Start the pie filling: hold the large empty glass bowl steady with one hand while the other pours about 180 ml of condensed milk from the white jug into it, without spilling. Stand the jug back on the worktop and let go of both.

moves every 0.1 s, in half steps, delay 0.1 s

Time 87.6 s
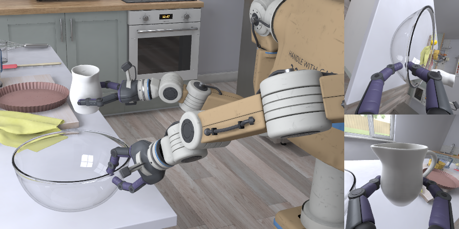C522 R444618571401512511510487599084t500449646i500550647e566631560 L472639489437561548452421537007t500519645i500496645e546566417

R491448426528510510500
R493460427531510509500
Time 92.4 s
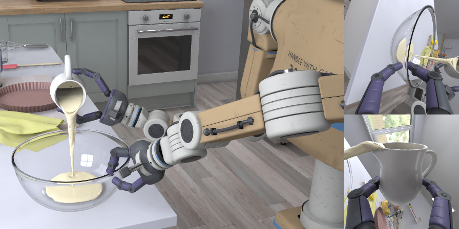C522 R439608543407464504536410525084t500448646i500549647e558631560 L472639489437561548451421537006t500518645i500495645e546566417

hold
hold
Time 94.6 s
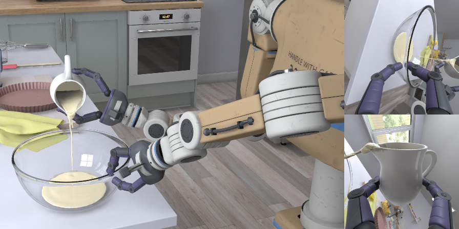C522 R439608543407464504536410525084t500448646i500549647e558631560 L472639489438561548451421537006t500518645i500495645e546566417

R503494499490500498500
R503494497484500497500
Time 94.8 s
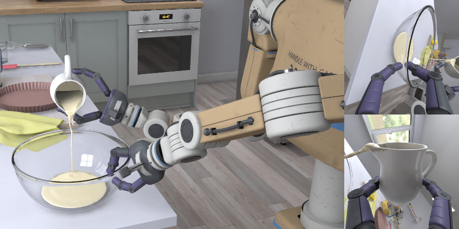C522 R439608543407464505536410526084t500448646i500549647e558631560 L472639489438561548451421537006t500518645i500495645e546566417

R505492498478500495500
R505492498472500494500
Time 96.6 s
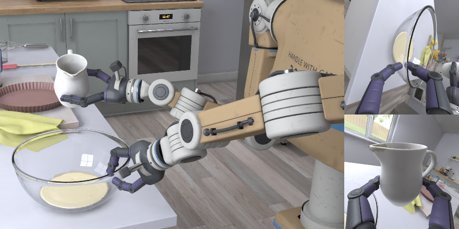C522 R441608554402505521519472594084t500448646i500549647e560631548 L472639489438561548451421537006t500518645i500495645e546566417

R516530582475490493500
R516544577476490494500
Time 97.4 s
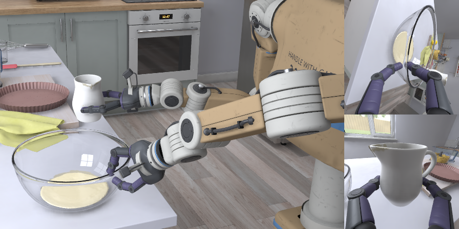C522 R445632581402517505504499600084t500449646i500549647e571627581 L472639490438561548451421537006t500518645i500495645e546566417

R507564514
R504548506
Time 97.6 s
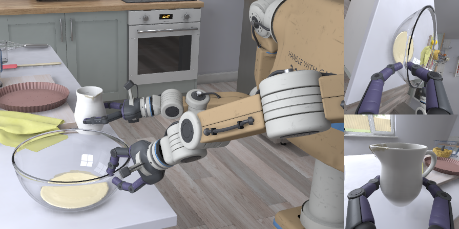C522 R446644584402518503503500600084t500449646i500549647e572627581 L472639489438561548451421537006t500518645i500495645e546566417

R504530502
R504520500
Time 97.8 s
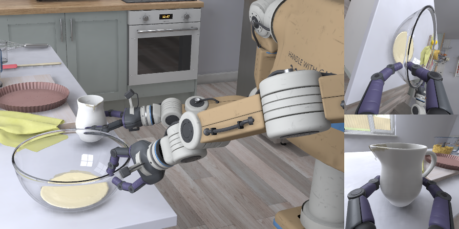C522 R446649584402518503503500600084t500449646i500549647e571628580 L472639489438561548451421537006t500518645i500495645e546566417

R503512499
R503504499
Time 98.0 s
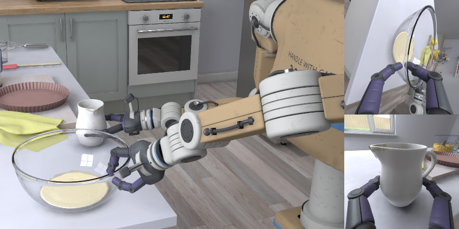C522 R446651585402518503503500600084t500449646i500549647e571628579 L472639489438561548451421537006t500518645i500495645e546566417

hold
hold
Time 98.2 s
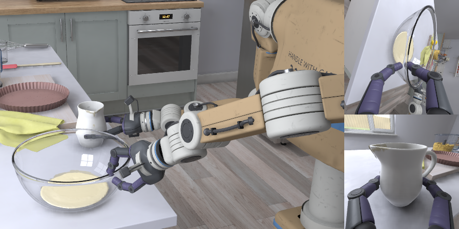C522 R446652585402518503504500600084t500449646i500549647e571628579 L472639489438561548451421537006t500518645i500495645e546566417

hold
hold
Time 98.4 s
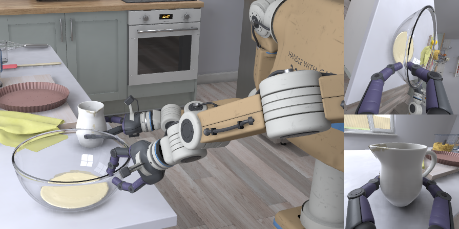C522 R446652585402518504504500600084t500449646i500549647e571628579 L472639489438561548451421537006t500518645i500495645e546566417

hold
hold
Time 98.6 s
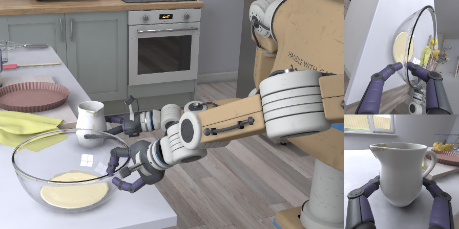C522 R446652585402518504504500600084t500449646i500549647e571628579 L472639489438561548451421537006t500518645i500495645e546566417

hold
hold
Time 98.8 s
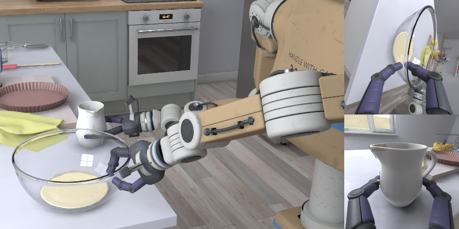C522 R446652585402518504504500600084t500449646i500549647e571628579 L472639489438561548451421537006t500518645i500495645e546566417

hold
hold
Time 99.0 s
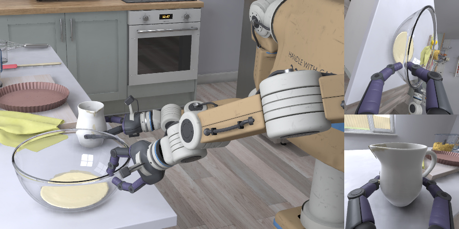C522 R446652585402518504504500600084t500449646i500549647e571628579 L472639489438561548451421537006t500518645i500495645e546566417

hold
Rt500528497i500460492 Li500526485
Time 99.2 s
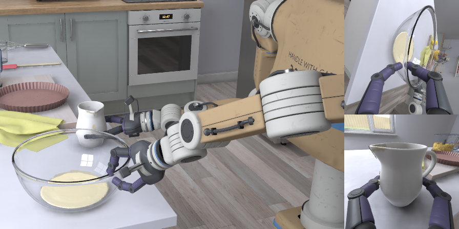C522 R446652585402518504504500600084t500449646i500549647e571628579 L472639489438561548451421537006t500518645i500495645e546566417

R503498499t500514500i500480499 Lt500488495i500513494
Rt500499500i500500501 Lt500501500i500499500
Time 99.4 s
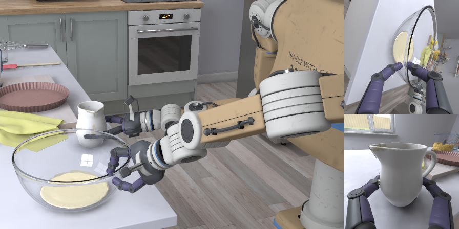C522 R446652585402518504504500600084t500449646i500549647e571628579 L472639489438561548451421537006t500518645i500495645e546566417

Rt500498500i500502500 Lt500502500i500498500
Rt500495500i500503500 Lt500503499i500495500
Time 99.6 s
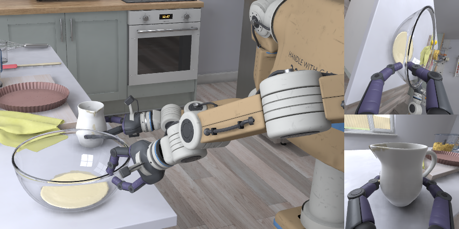C522 R446652585402518503504500600086t500448646i500551647e571628579 L472639489437561548452421537008t500520646i500495645e546566417

Rt500493500i500506500 Lt500509500i500482501
Rt500495500i500506500 Lt500511500i500483501
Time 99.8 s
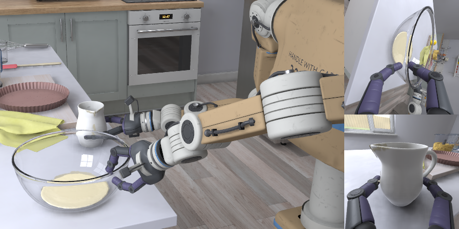C522 R446652585402518503504500600092t500445646i500553647e571628579 L472639489437560549452420537014t500523645i500492645e546566416

R503496499t500499500i500503500 Lt500507500i500487501
Lt500500501i500492501
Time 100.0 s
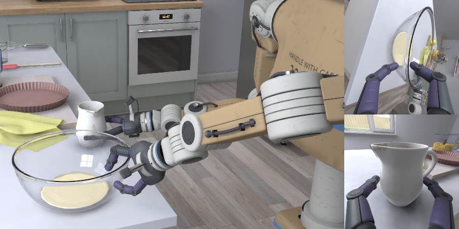C522 R446652584402518503504500600099t500441646i500557647e571628579 L472639489437560549452420536034t500530646i500480646e546566416

R509492500t500499500i500501500 L505490498t500496500
R521484498499500497500t500499500 L506480496t500498500i500495500
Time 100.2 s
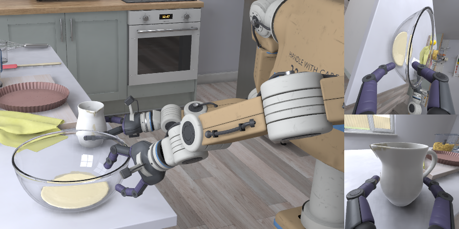C522 R446652584402518503504500600099t500442646i500557647e571628579 L472639489437560549452420536037t500530646i500476646e546566416

R529468498500500491500t500495500i500505500e525490518 L510468493t500502500i500494500
R534452498499500482500t500498500i500502500e526484531 L515456491t500501500i500498500
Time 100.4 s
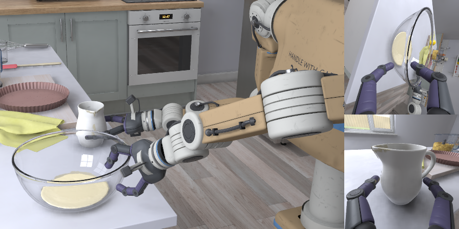C522 R448650584402520504504500600101t500441646i500558647e574627581 L473636489437560549452420536038t500529646i500473647e546564415

R534440498499500473500t500494500i500507500 L519450487t500506500i500493500
R529430498499500469500 L523448484
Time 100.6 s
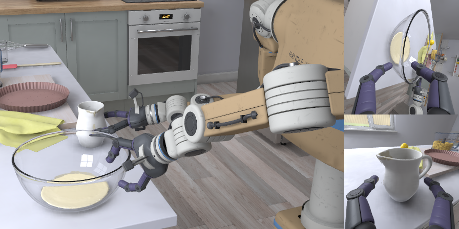C522 R452645584404528503504501600106t500438646i500560647e577625585 L474631488437560549452420536042t500530646i500471647e547559412

R523426497500500471500 L523450482
R518428499501500474500 L526454481
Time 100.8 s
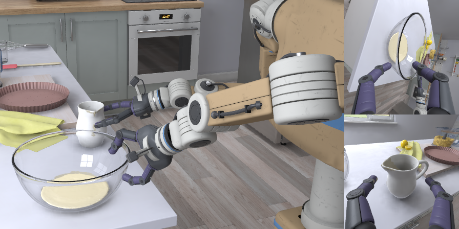C522 R455638584408539503504501600114t500434646i500565647e575622592 L477626486437560549452420536051t500534646i500467647e548555408

R515438500500500480500 L523462484
R511454500500500489500 L518472488
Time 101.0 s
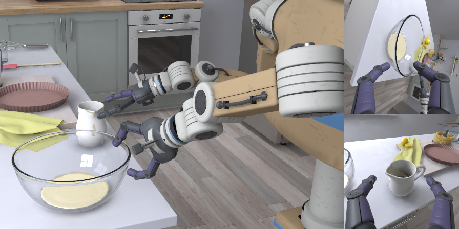C522 R457630584412547503504500600115t500434646i500566647e571616601 L479621484436560549452420536052t500535646i500466647e549552405

R506472501501500494500 L513484490
L507492494
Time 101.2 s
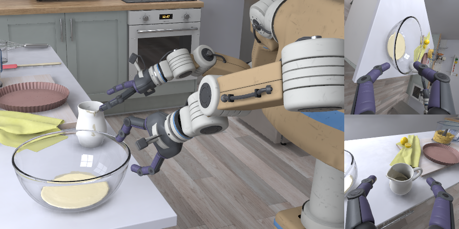C522 R457627584413549504504500600115t500434646i500566647e568613606 L481619483437560549452420536052t500535646i500466647e549550404

hold
hold
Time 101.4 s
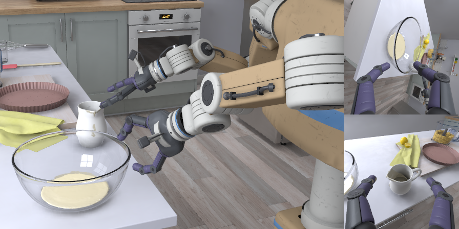C522 R458626584414550504504500600115t500434646i500566647e567612606 L481619482437560549452420536052t500535646i500466647e549550404

R503496499
hold
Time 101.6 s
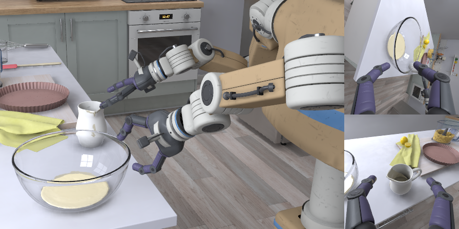C522 R457626584414550503504500600115t500434646i500566647e567612606 L481619482437560549452420536052t500535646i500466647e549550404

hold
hold
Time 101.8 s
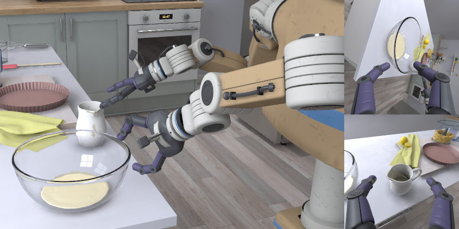C522 R457626584414550503504500600115t500434646i500566647e567612606 L481619482437560549452420536052t500535646i500466647e549550404

hold
hold
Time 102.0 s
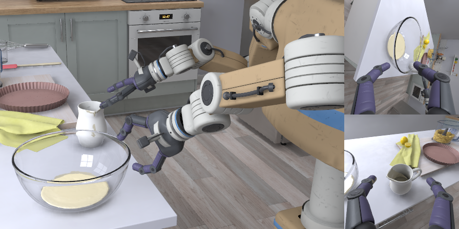C522 R457626584414550503504500600115t500434646i500566647e567612606 L481619482437560549452420536052t500535646i500466647e549550404

hold
hold
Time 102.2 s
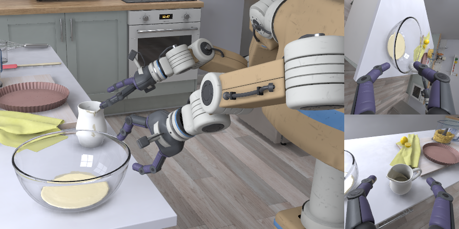C522 R457626584414550503504500600115t500434646i500566647e567612607 L481619483437560549452420536052t500535646i500466647e549550404

hold
hold
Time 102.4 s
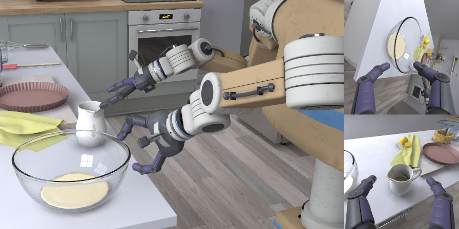C522 R457626584414550503504500600115t500434646i500566647e567612607 L481619483437560549452420536052t500535646i500466647e549550404

hold
hold
